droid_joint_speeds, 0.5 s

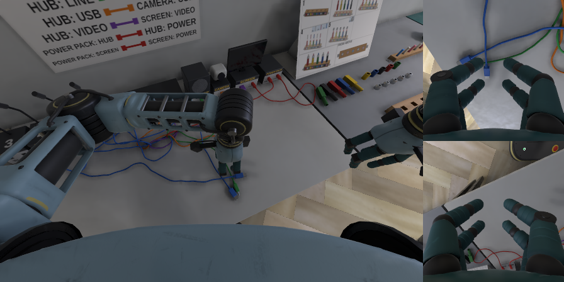R joints 62 111 -58 139 101 -86 -60, 290 -372 190, 1 0 -100, 0 100 0, 27, tips 18 -21 131, 19 22 131, -19 22 131, -19 -22 131. L joints 72 11 -84 112 -106 99 107, 314 -42 111, 0 0 -100, 99 14 0, 27, tips 18 21 131, 19 -22 131, -19 -22 131, -19 22 131. Torso joints 668. Base. Head 0 60. Camera 119 -1 571, 50 0 -87, 0 -100 0

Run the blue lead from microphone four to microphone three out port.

[0.00, 0.00, 0.00, 0.00, 0.00, 0.00, 0.00, 0.76, 0.000, 0.000, 0.000, 0.000, 0.000, 0.000, 0.000, 0.000, 0.000, 0.000, 0.000, 0.000, -0.10, -0.16, -0.14, -0.16, -0.16, -0.12, 0.08, 0.76, 0.000, 0.000, 0.000, 0.000, 0.000, 0.000, 0.000, 0.000, 0.000, 0.000, 0.000, 0.000, 0.000, 0.000, 0.001, 0.001, 0.00, 0.00]
